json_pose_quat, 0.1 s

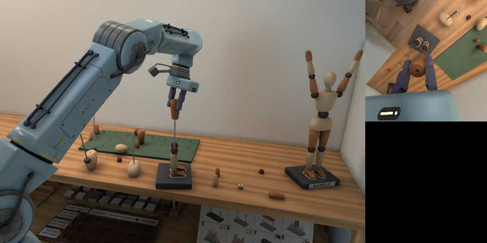R 607 -178 260, -27 17 -95, 51 86 1, 29. Camera -297 -430 541, 91 22 -34, 24 -97 2
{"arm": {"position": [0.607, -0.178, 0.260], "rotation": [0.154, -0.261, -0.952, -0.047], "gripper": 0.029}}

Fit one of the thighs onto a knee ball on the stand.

{"arm": {"position": [0.606, -0.178, 0.257], "rotation": [0.152, -0.261, -0.952, -0.047], "gripper": 0.024}}
